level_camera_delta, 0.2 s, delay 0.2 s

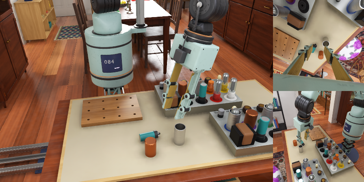R 114 469 663, -25 96 -8, 52 6 -85, 56. Base. Camera 617, -2 52 86, 100 3 0

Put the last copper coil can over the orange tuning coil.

R430514435508490477500 B500500500
